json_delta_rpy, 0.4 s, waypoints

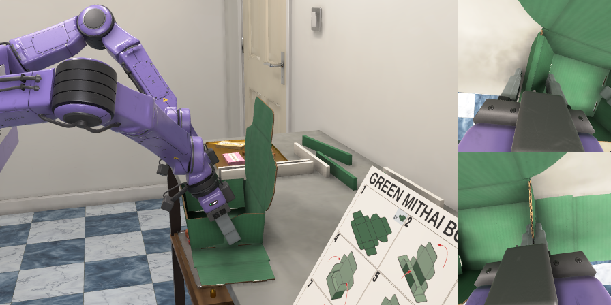R 592 -155 26, 42 0 -91, 1 -100 1, 7. L 600 58 42, 43 -8 -90, 2 -99 10, 52. Base. Camera 376 -1269 539, 18 94 -27, 98 -20 -3

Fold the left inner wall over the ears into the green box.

{"right": {"position": {"x": -0.3, "y": 0.1, "z": -4.8}, "rotation": {"roll": 0.6, "pitch": -0.1, "yaw": 0.4}, "grip": 0.00}, "left": {"position": {"x": 3.0, "y": 11.0, "z": -2.5}, "rotation": {"roll": 14.5, "pitch": -2.1, "yaw": -0.6}, "grip": 0.36}}
